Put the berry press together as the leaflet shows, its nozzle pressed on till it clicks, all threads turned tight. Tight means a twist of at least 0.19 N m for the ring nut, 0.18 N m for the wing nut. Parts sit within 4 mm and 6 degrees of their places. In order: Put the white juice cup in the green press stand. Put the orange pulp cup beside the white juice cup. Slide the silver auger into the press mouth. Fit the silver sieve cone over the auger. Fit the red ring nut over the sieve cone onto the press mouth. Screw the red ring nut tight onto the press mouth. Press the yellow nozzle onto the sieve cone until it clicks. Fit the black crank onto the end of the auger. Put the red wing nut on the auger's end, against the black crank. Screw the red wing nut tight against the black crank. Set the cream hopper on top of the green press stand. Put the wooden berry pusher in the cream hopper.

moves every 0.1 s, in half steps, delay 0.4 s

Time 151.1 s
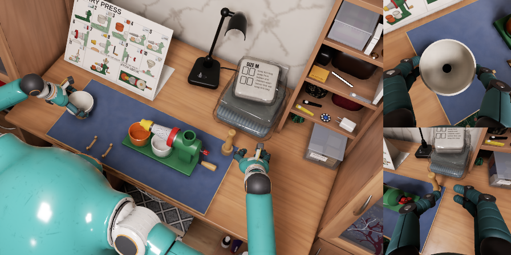C557 R573806425509561579599501488024t500479646i512520646m488520647e559775305 L423840490547583531554501416096t500559646i512445647m488446647e330813442

Lt500485501i500510500m500510499
Li500512500m500511499
Lm500511499
hold
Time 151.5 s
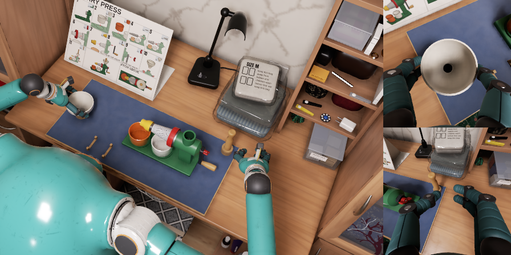C557 R573806425509561579599501488024t500479646i512520646m488520647e559775305 L422841490547583531554501416095t500559646i512447647m488448647e330813442

L500496500
L502480500m500509500
L504460499
L522448495500504500500
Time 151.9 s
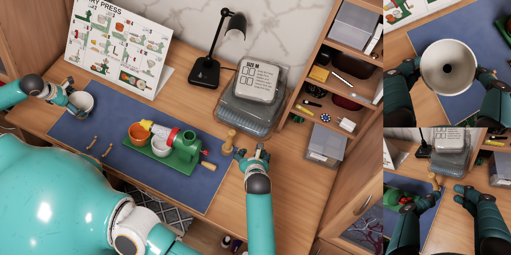C557 R573806425509561579599501488024t500479646i512520646m488520647e559775305 L422841490547583531554501416093t500559646i512448647m488450647e330813442

L544440488500508500500
L570432479498512500500
L590426474498514500500
L601428470498516500500
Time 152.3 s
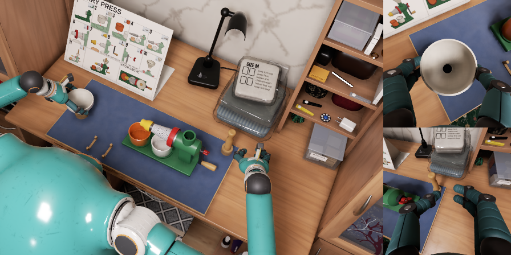C557 R572806425509561579599501488024t500479646i512520646m488520647e559775305 L424834490547583530553501415093t500559646i512448647m488450647e331811446

L604432467498516500500
L605436463498514500500
L608440457499514498500
L609442456499514498500
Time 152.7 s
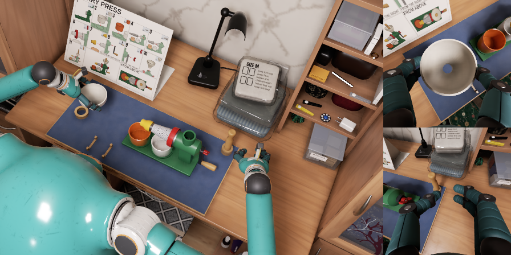C557 R573806425509561579599501488024t500479646i512520646m488520647e559775305 L442819485550583525545500411093t500559646i512448647m488450647e349808462

L607444453500514500500e623460535
L608446451500512500500e612438532
L606448449500510498500e610436520
L605454444500508498500e615450502
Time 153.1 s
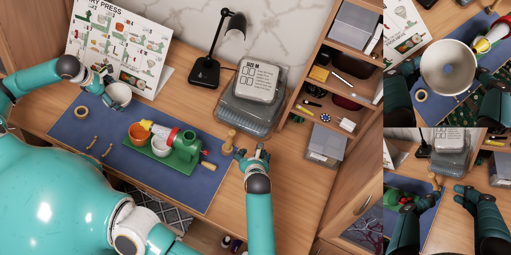C557 R573806425509561579599501488024t500479646i512520646m488520647e559775305 L465806476553583518535498406093t500559646i512448647m488450647e375803474

L609462439500506500500e618460486
L609472437500504500500e615462475
R500500500 L608482435500504500500
L601496435
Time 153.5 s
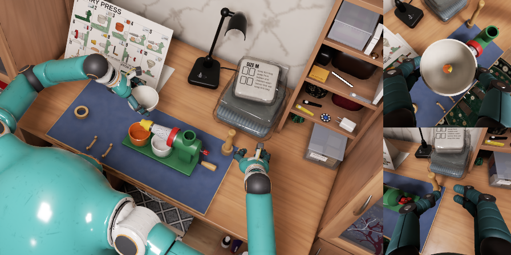C557 R572806425509561579599501488024t500479646i512520646m488520647e559775305 L491794463554583514528499404093t500559646i512448647m488450647e400790478

L592502441500502498500
L570504455
L546504470
L522502487
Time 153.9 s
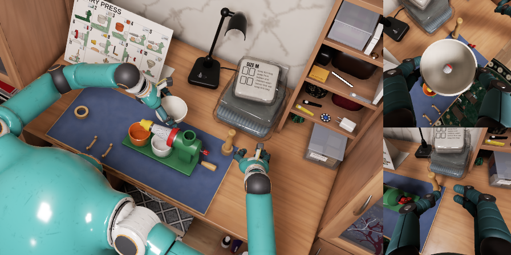C557 R573806425509561579599501488024t500479646i512520646m488520647e559775305 L511791451553584513526499403093t500559646i512448647m488450647e424783471

hold
hold
hold
hold
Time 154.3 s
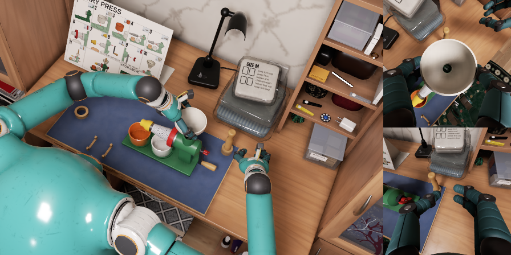C557 R573806425509561579599501488024t500479646i512520646m488520647e559775305 L522792444554583513525499403093t500559646i512448647m488450647e433781465

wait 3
L497504505492500498500
L496510509484500496500
L495514511483500494500
L498512510483500494500
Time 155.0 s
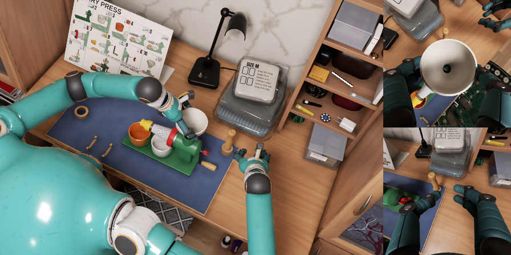C557 R572806425509561579599501488024t500479646i512520646m488520647e559775305 L522792444554583513525499403093t500559646i512448647m488450647e433782465

L499512506
L500510502496500499500
L500508502
hold
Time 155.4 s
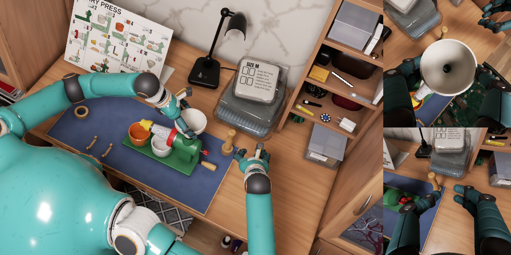C557 R572806425509561579599501488024t500479646i512520646m488520647e559775305 L521795446557582503525487404093t500559646i512448647m488450647e429787466

L499502504502500500500
L500502502506500501500
L500502498512500503500
L501502494516500504500
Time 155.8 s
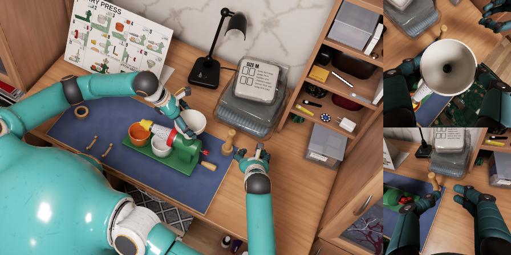C557 R572806425509561579599501488024t500479646i512520646m488520647e559775305 L521796446557582502525485404093t500559646i512448647m488450647e428788466

L502502490518500504500
L502504490518500504500
L502508492512500503500e508486500
L501508496
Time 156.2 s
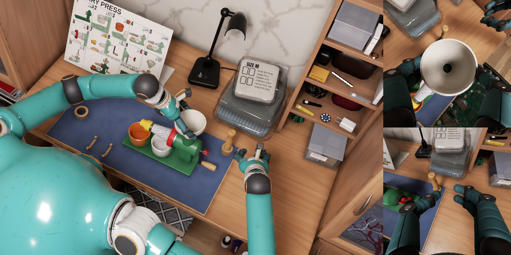C557 R573806425509561579599501488024t500479646i512520646m488520647e559775305 L521797446556582508525492403093t500560645i512449647m488450647e429787466

hold
hold
L500500500
hold
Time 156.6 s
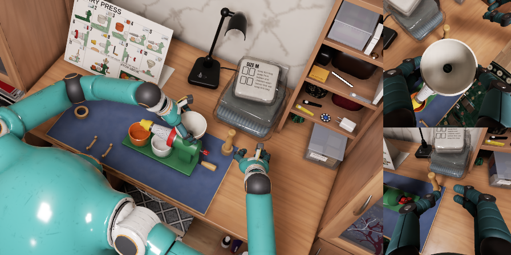C557 R573806425509561579599501488024t500479646i512520646m488520647e559775305 L522798444555582514525500403093t500560645i512448647m488450647e431785466

L500502500
L498508500
L498512500
L500510500
Lt500491501i500507500m500507500
L498500500t500497500i500502500m500502500
Lt500501500i500499500m500499500
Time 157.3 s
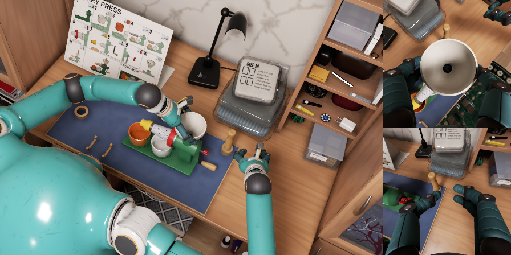C557 R572806425509561579599501488024t500479646i512520646m488520647e559775305 L521799444555582514525500403093t500560645i512448647m488450647e430786466

Lt500502500i500498500m500498500
Lt500503500i500497500m500497500
Lt500504500i500496500m500496500
Lt500509500i500488500m500486500
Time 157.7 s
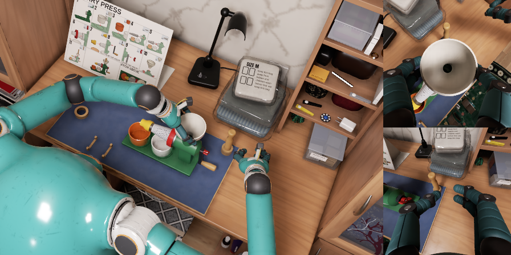C557 R572806425509561579599501488024t500479646i512520646m488520647e559775305 L521800444555582514525500403094t500560645i512448647m488450647e430786466

Lt500506500i500488500m500486500
Lt500503500
hold
Lt500499500
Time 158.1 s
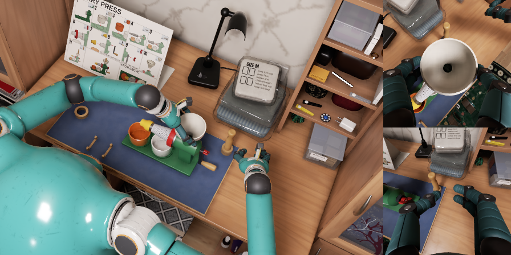C557 R572806425509561579599501488024t500479646i512520646m488520647e559775305 L521800444555582514525500403106t500566645i512442647m488444647e430786466

R497504503t500493500i500506500m500506500 L496492499
R492512515500496500500t500491500i500509500m500509500 L488476497
R485518529500490500500 L476460497
R477528546500486500500 L463450502500498500500
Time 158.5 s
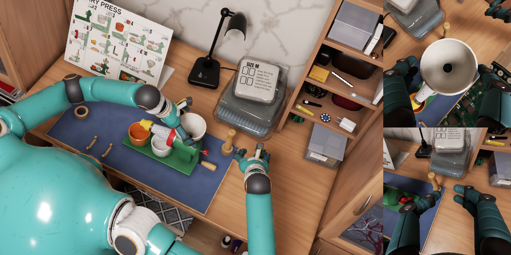C557 R572806425509561579599501488024t500479646i512520646m488520647e559775305 L521800444555582514525500403118t500569645i512433647m488433647e430786466

R471532555502486500500e521508550 L448450512499496498500
R470532557500484500500e520522554 L428456535497494493500e444488538
R472528551498486500500e514528553 L410468553496494493500e410486553
R478520540498490500500e511524542 L401478565496492491500e392498551
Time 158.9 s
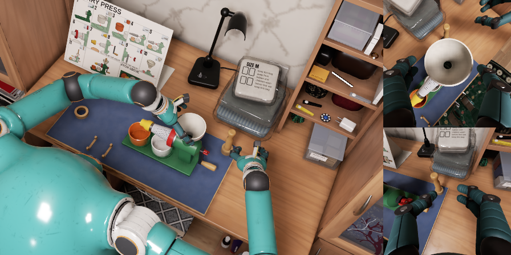C557 R569810431504561579600501494041t500471646i512528646m488528647e561774310 L516792444555582515525500403118t500568645i512433647m488433647e429783467

R486514525500494500500 L400490569496490491500e389518538
R493506511500496500500 L399498571496490491500
L402502570498488491500
L399508571500486492500
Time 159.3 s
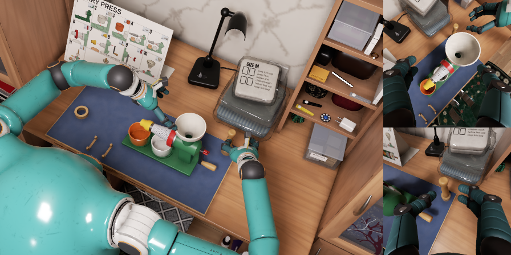C557 R564816442497561579600501504042t500470646i512529646m488529647e565779321 L499785454559579516530497405118t500568645i512433647m488433647e412781477

L399510571502484490500
R500500500 L400510569504484491500
L398508567506482493500
L396508566508480494500
